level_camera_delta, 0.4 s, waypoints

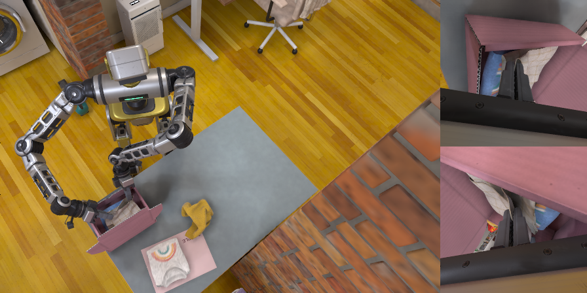R -348 1483 341, 77 64 -4, -49 63 60, 3. L -278 1480 428, 14 81 -56, 54 -54 -65, 2. Base. Camera 1546, 8 90 42, 100 -8 0

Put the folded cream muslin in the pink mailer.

R500497499508500507499 L500500500502500502502 B500499500
